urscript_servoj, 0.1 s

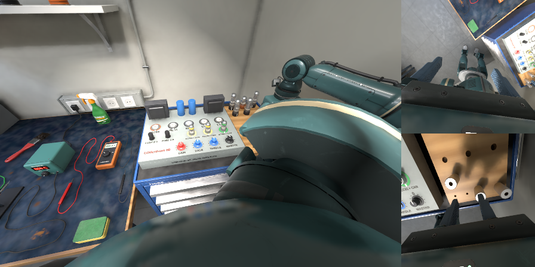R joints 92 136 -85 125 93 -95 28, 133 -534 119, 1 0 -100, -62 -78 -1, 43. L joints 162 21 -125 74 -28 110 -137, 359 143 490, 0 0 -100, 0 -100 0, 110. Torso joints 487. Base. Head -49 44. Camera 82 -62 458, 46 -54 -70, -76 -65 0
servoj([1.6029, 2.3683, -1.4907, 2.1799, 1.6161, -1.6638, 0.4845]) # right
rq_move(156) # right
servoj([2.8276, 0.3656, -2.1740, 1.2957, -0.4954, 1.9192, -2.3855]) # left
rq_move(0) # left
set_torso([0.487])
set_base([0.000, 0.000, 0.0000])
set_head([-0.8629, 0.7753])

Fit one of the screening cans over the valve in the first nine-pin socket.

servoj([1.6053, 2.4367, -1.5273, 2.1600, 1.5816, -1.6414, 0.4033]) # right
servoj([2.8267, 0.3640, -2.1740, 1.2918, -0.4960, 1.9210, -2.3869]) # left
set_base([0.000, 0.000, -0.0002])
set_head([-0.8604, 0.7744])
